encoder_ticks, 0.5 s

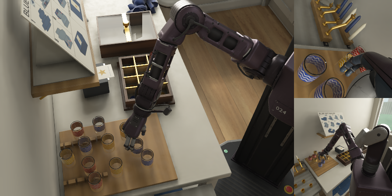R joints -32 136 -19 109 124 5 6, 458 -388 101, 0 0 -100, 100 4 0, 63, tips 13 1 104, 20 77 106, 5 77 105, -8 33 56, -18 33 50. Torso joints 593. Base. Camera 900 -5 1102, -49 -37 -79, -61 79 0
1684,3591,1837,3286,3464,2108,2117,63,13,1,104,20,77,106,5,77,105,-8,33,56,-18,33,50,593,0,0,2048

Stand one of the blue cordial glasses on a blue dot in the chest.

1659,3582,1845,3278,3503,2122,2072,44,13,13,104,20,66,106,5,65,105,-8,33,56,-17,33,49,592,0,0,2048
